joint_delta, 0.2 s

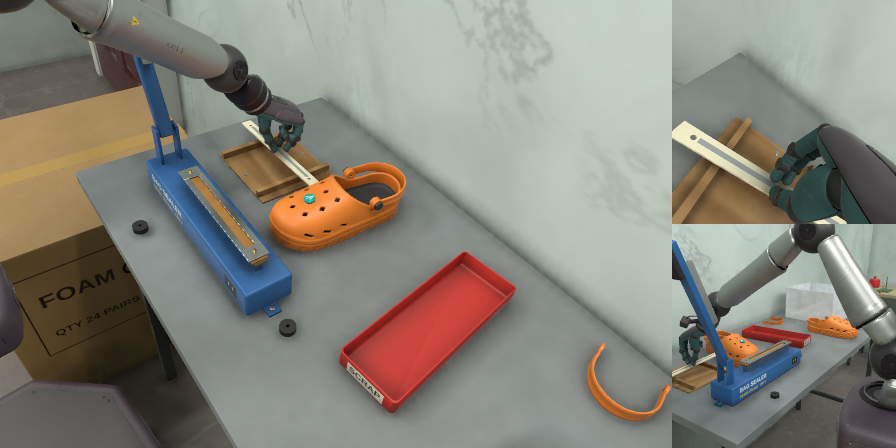R joints 0 39 2 87 -19 17 24, 682 16 852, 2 0 -100, 99 -11 2, 4, tips 15 36 124, 23 53 124, 6 59 126, -10 41 60, -20 35 60. Torso joints 575. Camera 144 -644 1468, 54 47 -70, 73 -68 9

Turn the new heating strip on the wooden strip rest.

R441514433504493487567496t501508498i500500500m501492497r500500500l501500500
